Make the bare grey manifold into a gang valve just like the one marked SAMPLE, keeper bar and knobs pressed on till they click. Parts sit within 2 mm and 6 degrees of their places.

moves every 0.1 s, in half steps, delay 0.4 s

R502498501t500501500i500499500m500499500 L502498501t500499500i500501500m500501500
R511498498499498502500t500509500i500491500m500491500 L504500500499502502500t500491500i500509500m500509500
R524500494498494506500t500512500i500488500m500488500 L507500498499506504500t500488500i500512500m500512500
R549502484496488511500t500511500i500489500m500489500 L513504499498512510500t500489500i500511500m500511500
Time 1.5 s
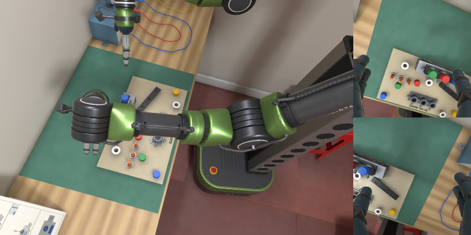C564 R474666400487599498476499597126t500425646i512574647m488574647e564623423 L462666324480598502497497600126t500575645i512426647m488426647e559624312

R576504475495480519500t500510499i500490499m500490499 L520508497498520516500t500489500i500511500m500511500
R600506467493474525500t500511500i500489500m500489500 L525512495498528523500t500489500i500511500m500511500
R616506462491468531500t500511500i500489500m500489500 L531514492497532526500t500489500i500511500m500511500
R622506460490464533500t500512500i500488500m500488500 L531516492496536528500t500489500i500511500m500511500
R621508462489464534500t500511500i500489500m500489500 L531516492496538528500t500489500i500511500m500511500
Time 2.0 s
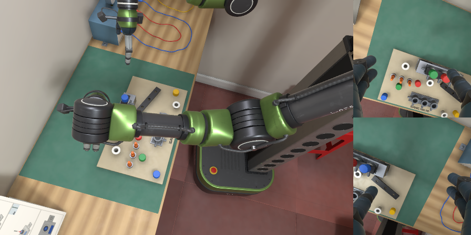C564 R477666399484599496474499597108t500436646i512562647m488562647e567626423 L462667324478598502500498600109t500564646i512438647m488438647e560625312

R616508462489464534500t500511500i500489500m500489500 L529516491496538528500t500489500i500511500m500511500
R615508462487462534500t500511500i500488500m500488500 L529518491495538530500t500489500i500511500m500511500
R615508462487462534500t500512500i500488500m500488500 L529518491497538531500t500489500i500512500m500512500
R614508463487462534500t500512500i500488500m500488500 L529518491497540531500t500488500i500512500m500512500
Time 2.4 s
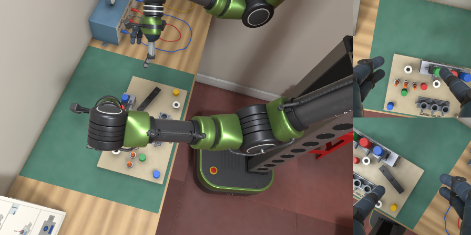C564 R492667393471595489460498591083t500449646i512549647m488549647e585636423 L466669323466594505516500599084t500551646i512450647m488450647e567630311

R616508462489464534500t500505499i500496499m500496499 L529516491496538528500t500495499i500503499m500503499
R619508461489462534500t500517495i500487497m500487497 L529516491497536526500t500484495i500512497m500512497
R619508461489464534500t500506499i500496499m500496499 L524514492496530522500t500496499i500503499m500503499
R616508462488466532500t500515496i500488498m500488498 L519512494498522516500t500485496i500512498m500512498
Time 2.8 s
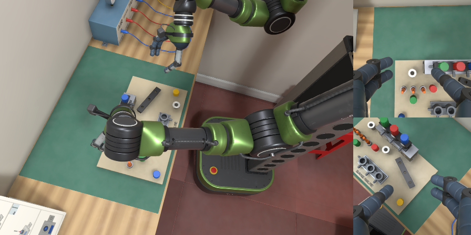C564 R510669387457587476443494582055t500463646i512535647m488535647e607642425 L470671321453588511535507593057t500538646i512463647m488463647e575634310

R602508467490472528500t500494502i500503501m500503501 L512506496498514510500t500503502i500498501m500498501
R580506474492478521500 Lt500505502i500498501m500498501
R551504483495486513500t500491503
L502500501
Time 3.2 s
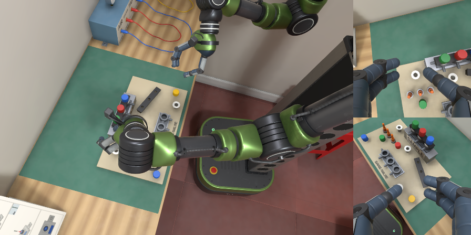C564 R528670381448576462429486569030t500477643i512524645m488524645e628643428 L473674320444580520551514585033t500524643i512474645m488474645e580636310

R512500496
hold
hold
hold
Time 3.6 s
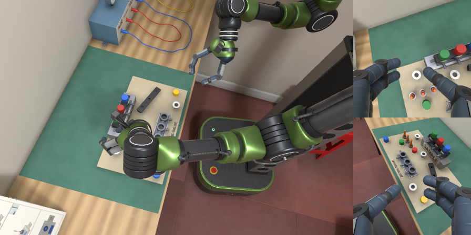C564 R541671376444567452423480560036t500473645i512526646m488526646e643641431 L475675320442578523556517581037t500527645i512474646m488474646e582637309

hold
hold
L504498501
R504498501 L504496501
hold
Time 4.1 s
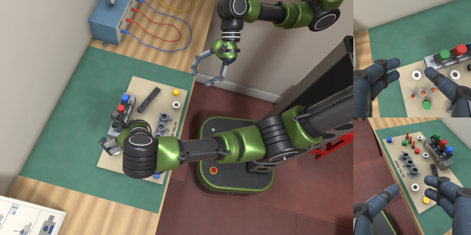C564 R543671375444567450422479560038t500472646i512527646m488527646e644640431 L475675320442578523556517581038t500528645i512473646m488473646e582637309

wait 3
R502504501 L502504501
R502516501e498518499 L502516501e500518500
R502534501e498536499 L502534501e500536500
R502554501e498552499 L502552501e502552501
R502566501e500558500 L502566501e502558501
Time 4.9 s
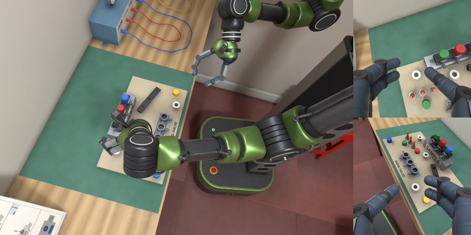C564 R543671375444567450422479560038t500472646i512527646m488527646e644640431 L475675320442578523556517581038t500528645i512473646m488473646e582637309

R502568501e500558500 L502568501e502560501
R502566501e500558500 L502564501e502560501
R502560501e498558499 L502558501e500558500
R502556501e498558499 L502554501e500558500
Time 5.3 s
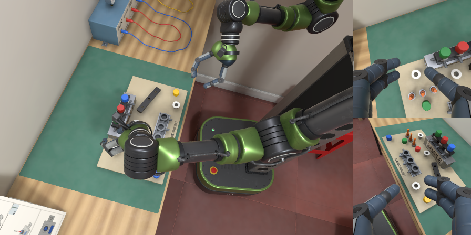C564 R543675375444567450422479560038t500472646i512527646m488527646e644644431 L475679320442578523556517581038t500528645i512473646m488473646e582641309

R502554501e498558499 L502554501e500558500
R502548501e498558499 L502548501e500558500
R502536501e496552499 L502536501e498550499
hold
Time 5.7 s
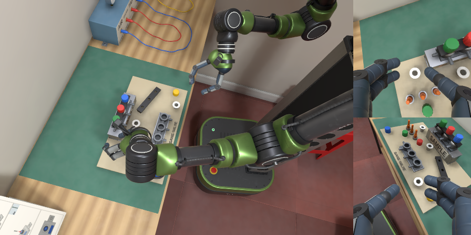C564 R543686375444567450422479560038t500472646i512527646m488527646e644653432 L475690320442578523556517581038t500528645i512473646m488473646e582650310

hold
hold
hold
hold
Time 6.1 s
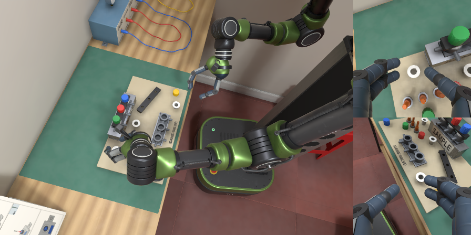C564 R543694375444567450422479560038t500472646i512527646m488527646e644662432 L475698320442578523556517581038t500528645i512473646m488473646e582659310

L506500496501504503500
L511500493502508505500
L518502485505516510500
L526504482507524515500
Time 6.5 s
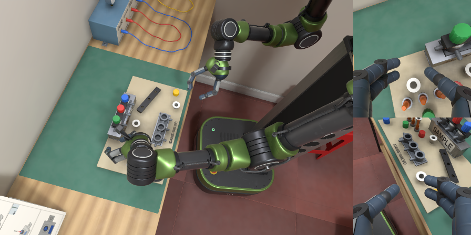C564 R543695375444567450422479559038t500472646i512527646m488527646e644664431 L475699320442578523556517581038t500528645i512473646m488473646e582661310

L530508477510530519500
L532510476510532519500
L527510480509528516500
L520508486507522511500
